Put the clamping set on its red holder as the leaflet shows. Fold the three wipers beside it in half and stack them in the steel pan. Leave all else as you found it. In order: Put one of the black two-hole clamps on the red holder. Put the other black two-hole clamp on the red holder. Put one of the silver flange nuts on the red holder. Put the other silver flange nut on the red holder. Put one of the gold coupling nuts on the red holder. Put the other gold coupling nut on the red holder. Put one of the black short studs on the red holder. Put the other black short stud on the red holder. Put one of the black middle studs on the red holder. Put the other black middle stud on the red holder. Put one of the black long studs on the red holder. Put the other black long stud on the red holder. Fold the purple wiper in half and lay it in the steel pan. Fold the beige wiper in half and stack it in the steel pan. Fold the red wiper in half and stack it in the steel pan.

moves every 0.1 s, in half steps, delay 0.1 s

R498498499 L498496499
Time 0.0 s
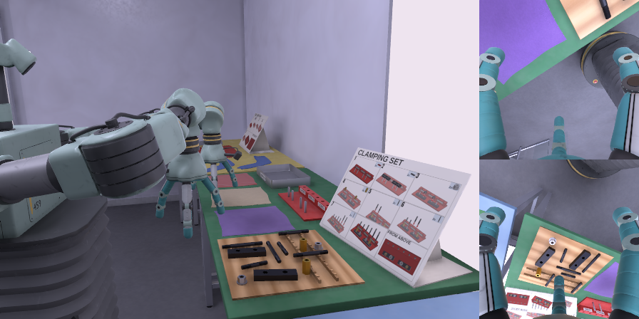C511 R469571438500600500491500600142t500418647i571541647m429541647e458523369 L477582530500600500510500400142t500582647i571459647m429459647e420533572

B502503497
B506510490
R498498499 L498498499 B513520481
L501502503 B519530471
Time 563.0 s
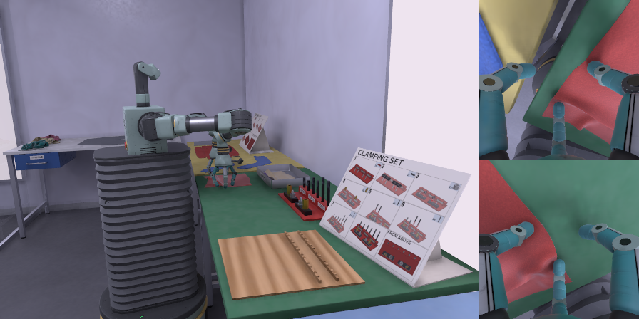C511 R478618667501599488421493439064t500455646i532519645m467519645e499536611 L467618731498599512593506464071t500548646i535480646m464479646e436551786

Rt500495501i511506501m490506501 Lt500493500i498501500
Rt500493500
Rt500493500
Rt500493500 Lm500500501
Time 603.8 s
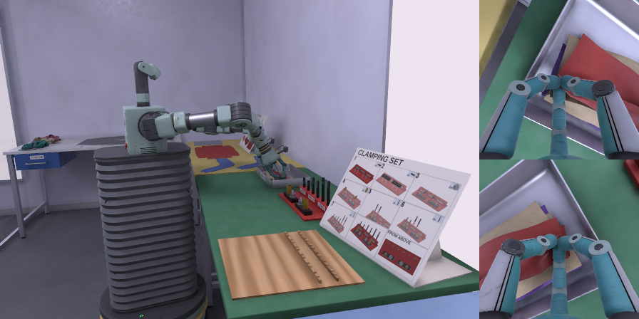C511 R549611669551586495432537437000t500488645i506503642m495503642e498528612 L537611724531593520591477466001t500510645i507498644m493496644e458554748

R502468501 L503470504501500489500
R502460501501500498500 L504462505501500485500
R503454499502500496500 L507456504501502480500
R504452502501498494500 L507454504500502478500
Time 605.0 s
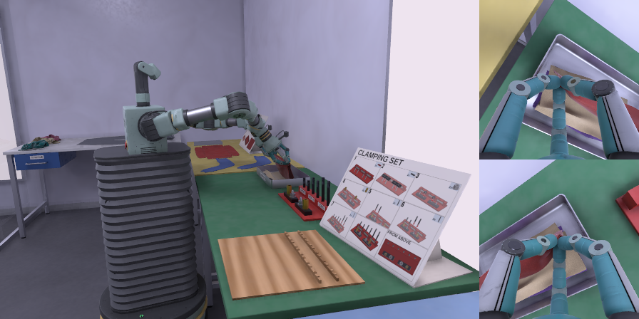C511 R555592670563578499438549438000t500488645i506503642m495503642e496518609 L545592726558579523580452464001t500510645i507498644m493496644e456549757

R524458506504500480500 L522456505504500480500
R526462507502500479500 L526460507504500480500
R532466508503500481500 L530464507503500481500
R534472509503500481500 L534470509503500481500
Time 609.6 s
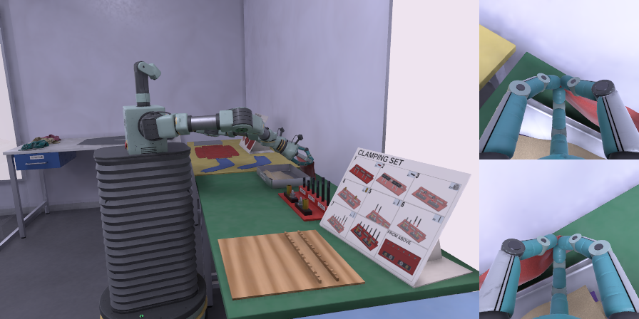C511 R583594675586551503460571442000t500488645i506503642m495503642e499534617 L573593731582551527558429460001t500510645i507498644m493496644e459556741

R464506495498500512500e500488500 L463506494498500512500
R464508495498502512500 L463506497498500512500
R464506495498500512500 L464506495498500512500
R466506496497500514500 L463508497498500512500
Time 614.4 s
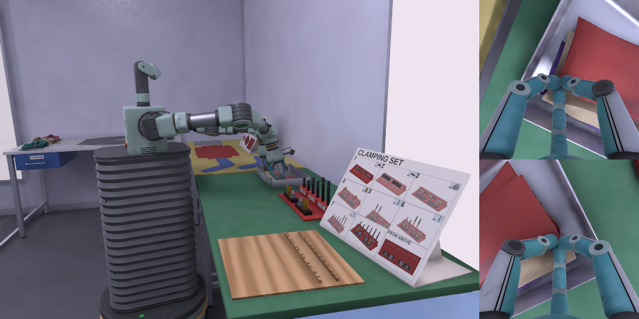C511 R547613668525596490425513436000t500489645i506503642m495504643e499529617 L538612724520596518593487467001t500510644i507498644m493496644e460555738

hold
L496496500
Rt500511494i489493493m511493493
hold
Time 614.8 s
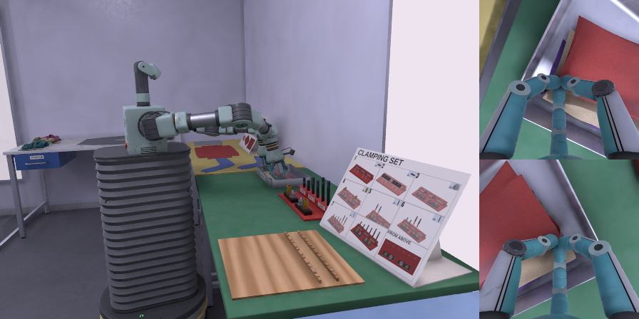C511 R547613668525596490424513436000t500489645i506504643m495504643e499529618 L538613724519596518593488466001t500510644i507498644m493496644e460555738

hold
R493496501498500508500 L491496500498500504500
R488496501498500517500 L488494498498500508500
R487494500497500523500 L483494498497500510500
R487494500497500523500 L483494498497500510500
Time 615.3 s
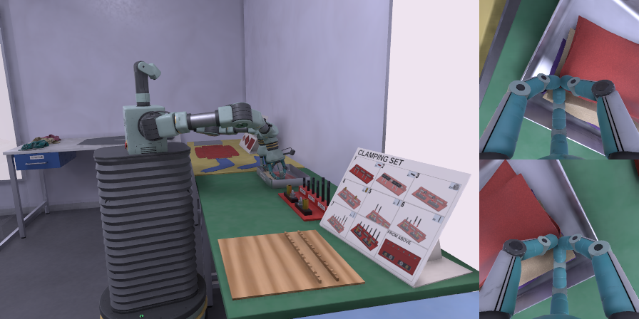C511 R547613668521597489424509436000t500489645i506504643m495504643e499529619 L537613723518597518594489466001t500510644i507498644m493496644e460554737

L486494497
hold
R496496500499500502500
hold
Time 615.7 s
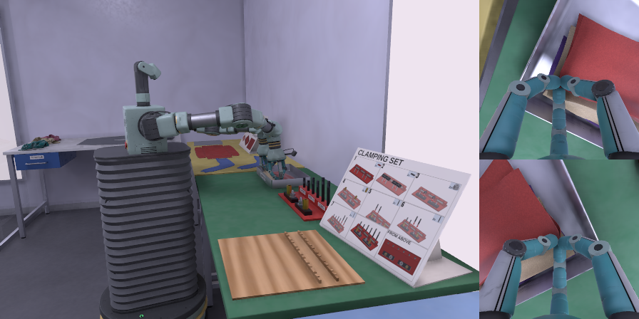C511 R545612668511599488423501436000t500489645i506504643m495504643e499530621 L536612723513598517594493466001t500510644i507498644m493496644e460553735

hold
hold
hold
L494496503
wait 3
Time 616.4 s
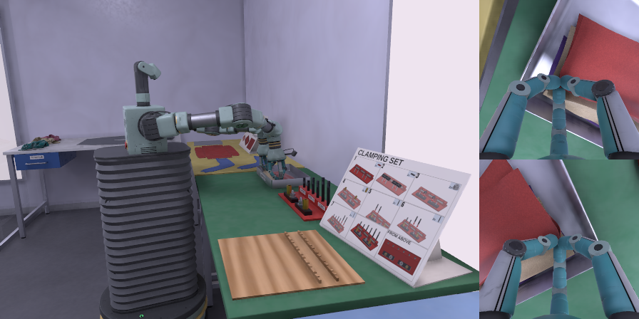C511 R545612668511599487423500436000t500489645i506504643m495504643e499530621 L536612723513598517594493466001t500510644i507498644m493496644e460553736

hold
Rt500507496i494496496m506496496 Lt500495497i492503495m508505495
Rt500498500i503502501m496501501 Lt500503500i502497500m498499500
Rt500493501i510505503m489505503 Lt500508502i509493503m491495503
Rt500492502i511506504m488506504 Lt500509502i510493503m490495503
Rm491505503 L493498501
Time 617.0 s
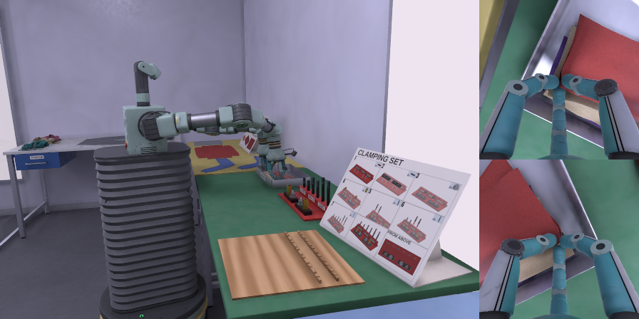C511 R545612668511599488423500436006t500487645i509505644m492505644e499530621 L536612723513598517594493466006t500513645i508496644m491495644e460553736

Ri504502501m496502501 Lt500503501m496498501
Rt500499500 Li501499500m499499500
hold
L495496502
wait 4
R497492501 L493490501
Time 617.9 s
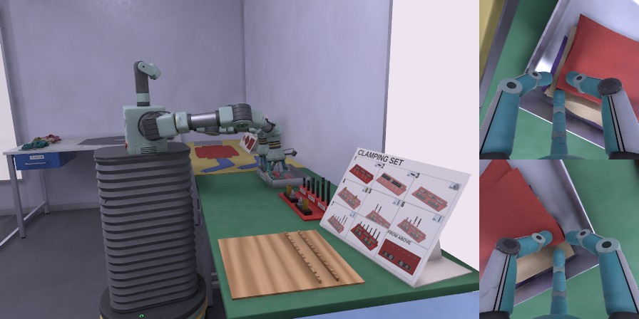C511 R545612668511599488423500436022t500481647i517509646m483509647e499530621 L536612723513598517594493466022t500519647i516490646m483490647e460554736

R497486501 L493484501
R497478501 L495476502
R497470501 L495472502
R497466501501500498500 L495466502
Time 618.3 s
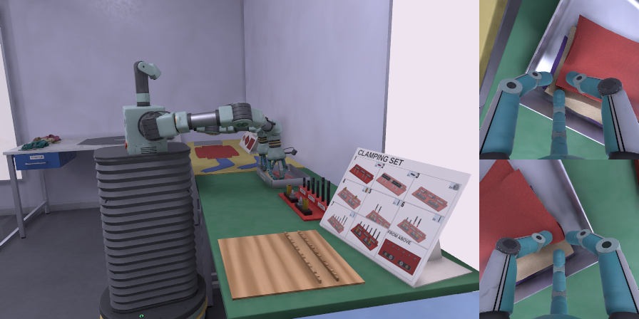C511 R545611668511599488423500436022t500481647i517509646m483509647e499529621 L536611723513598517594493466022t500519647i516490646m483490647e460553736

R496462500500500496500 L493462501501500498500
R496462500501500494500 L493460501
R496460500502500492500 L492460503500500496500e502478513
R497460501503500490500 L494460503501500494500
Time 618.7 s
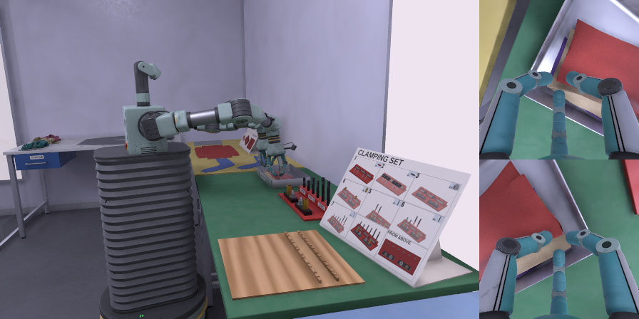C511 R545605668513598488424502436022t500481647i517509646m483509647e498525620 L536604723514598517594492466022t500519647i516490646m483490647e461550737

R498462499501500489500e494474495 L494462503502500492500
R498460499502500488500 L493462501502500492500
R496462498502500488500 L495462502500500491500
R496462498502500488500 L494462503500500491500
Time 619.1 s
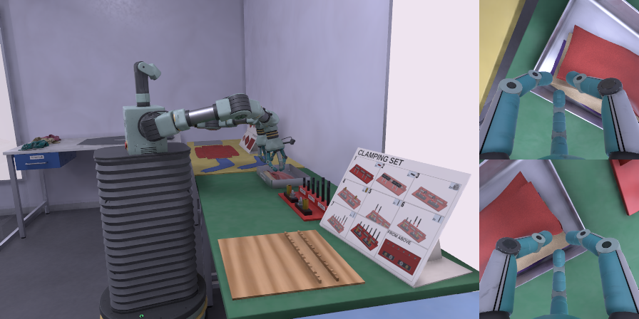C511 R546598668520597489424508436022t500481647i517509646m483509647e497520617 L535598723518597518593489466022t500519647i516490646m483490647e460547742

R496462500502500488500 L495462502499500493500
R497464501501500489500 L495464502501500494500
R496470500503500490500 L496468503501500494500
R498476499 L495476502
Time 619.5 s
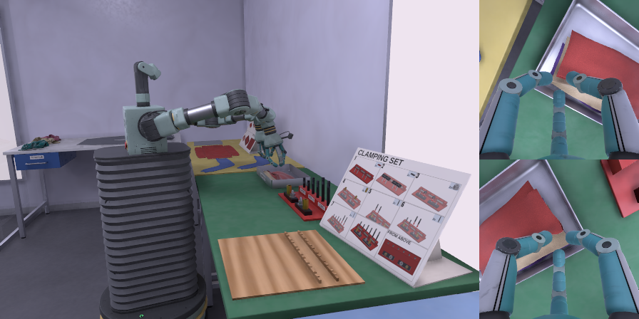C511 R546593667526596491425514436022t500481647i517509646m483509647e496516614 L535592724523596518593485466022t500519647i516490646m483490647e460544745

R497482501500500496500 L496482500
R497488501
R496492503499500497500
L496496503
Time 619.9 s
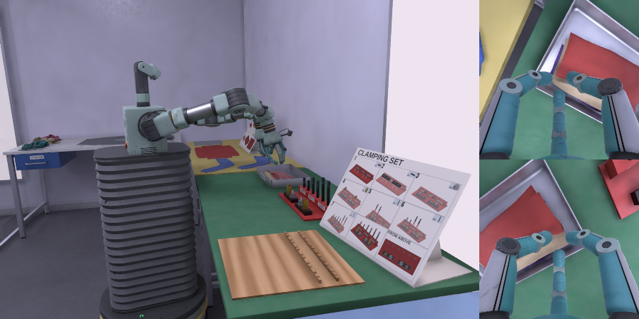C511 R546590667529595491425517436022t500481647i517509646m483509647e495514613 L535590723524595519593483466022t500519647i516490646m483490647e459543746

R497496501
hold
hold
R488492498501500498500t500492500i507505500m493504500 L487492500500500496500t500508500i508496500m493496500
R478486495500500496500t500483500i515509500m485509500 L477486501501500494500t500517500i515492500m485492500
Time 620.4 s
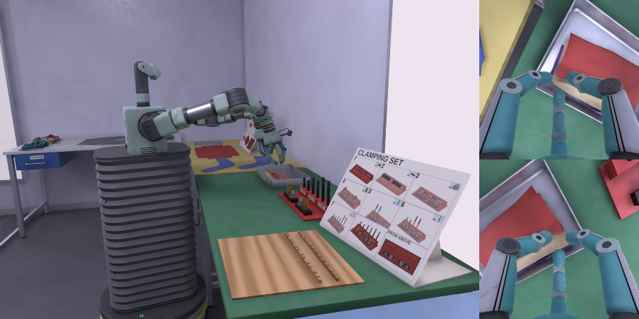C511 R546590667529595491425517436022t500481647i517509646m483509647e495514613 L535590724524595519593483466022t500519647i516490646m483490647e459543746

R464478490502500492500t500476500i521512500m479512500 L462478500501500489500t500524500i521488500m479488500
R456472486502500488500t500474500i524514500m476514500 L452470502501500489500t500526499i524486500m476486500
R447466481503500486500t500473500i525514500m475514500 L443466502500500487500t500527499i525485500m475486500
R442464481503500486500t500480500i519511500m481511500 L438464501501500485500t500520500i519489500m481489500
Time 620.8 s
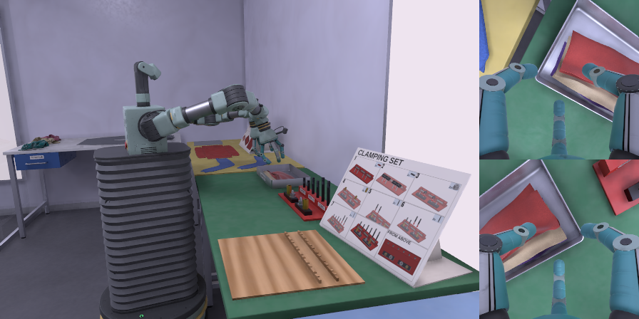C511 R540587665534594492426522436075t500453647i539522647m461522647e494511609 L530586724530594519591478466075t500547647i539478647m461478647e457542753

R440462480503500486500 L436464501501500485500t500512500i512493500
R440462480503500486500t500495499 L436464501503500486500
R441462483504500484500 L438462501503500486500
R442462481504500484500 L436462501501500485500
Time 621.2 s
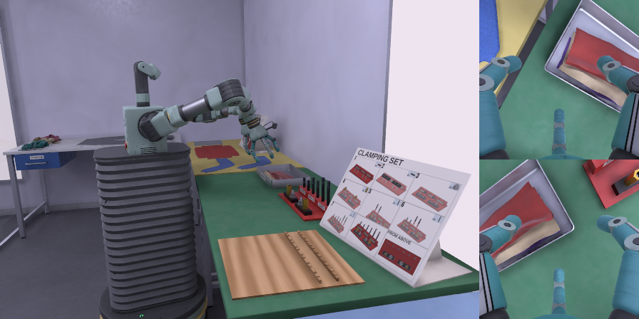C511 R531581662543590494429530436108t500437647i554531647m446531647e490506601 L520580723539590521589470465108t500563647i554469647m446469647e453539764

R440464482503500486500 L436464502501500485500
R440464480503500486500 L436464502501500485500
R440464482503500486500 L436464501501500485500
R442462481503500486500 L438464501503500486500
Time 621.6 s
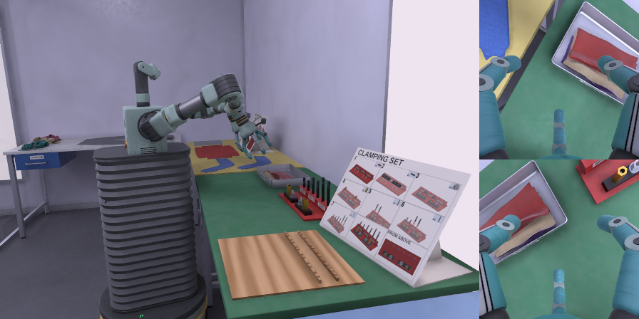C511 R523575659550587496431537437109t500437646i554531647m446531647e486501595 L511575723546586521586463465109t500563647i554469647m446469647e449533771

R448466484503500486500 L444466500502500488500
R454470485502500488500 L450470501501500489500
R465478489 L462478500500500491500
R474484493501500494500 L472484501
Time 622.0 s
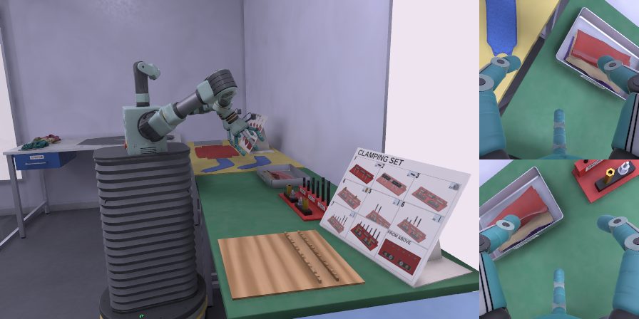C511 R513569655558582498435545438109t500437646i554531647m446531647e483497591 L501569723554581522582455464109t500563647i554469647m446469647e445526775

R484490496 L484490501
hold
hold
hold
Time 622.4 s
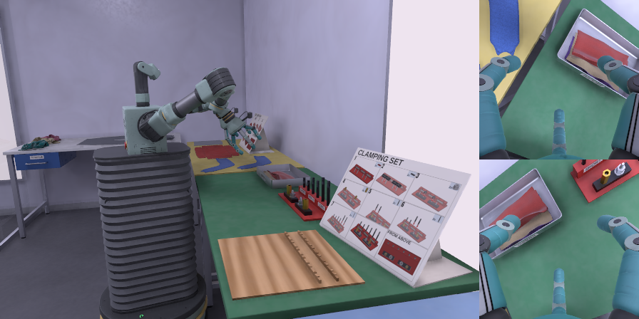C511 R511568655559580499436546438109t500437646i554531647m446531647e481496590 L498568723555581522581454464109t500563647i554469647m446469647e444524777

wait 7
L499498497
L501498498
hold
hold
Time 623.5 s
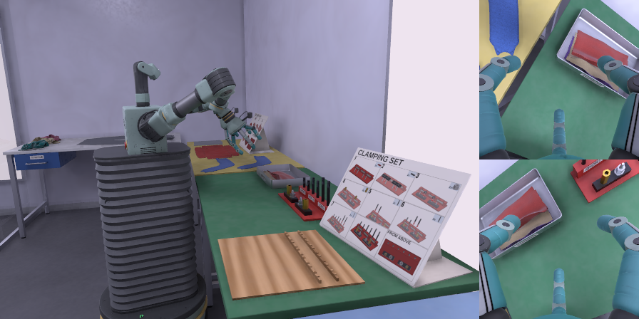C511 R511568655559580499436546438109t500437646i554531647m446531647e481496590 L498568723555581522581454464109t500563647i554469647m446469647e444524776

hold
L496496500501500498500
hold
hold
hold
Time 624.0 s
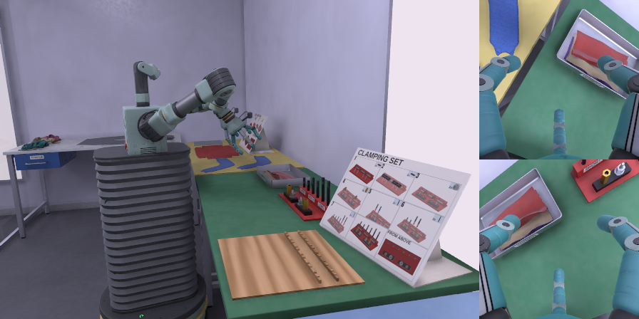C511 R511568655559580499436546438109t500437646i554531647m446531647e481496590 L498567723555580522581454464109t500563647i554469647m446469647e444523776

hold
hold
hold
hold
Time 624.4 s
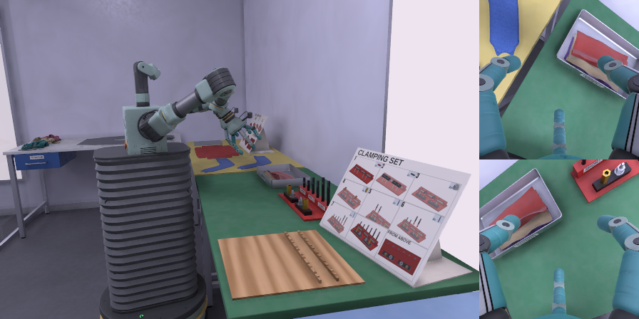C511 R511568655559580499436546438109t500437646i554531647m446531647e481496590 L498567723555580523581454464109t500563647i554469647m446469647e444523776

hold
hold
hold
hold
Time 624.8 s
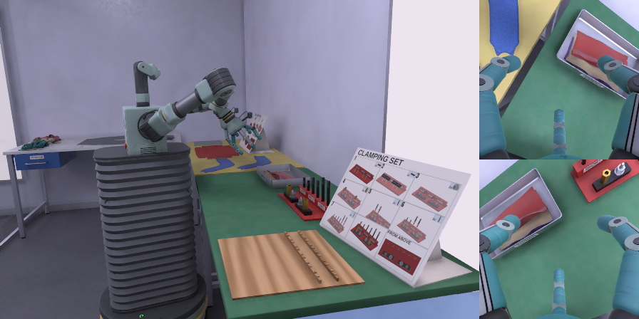C511 R511568655559580499436546438109t500437646i554531647m446531647e481496590 L498567723555580523581454464109t500563647i554469647m446469647e444523776

done
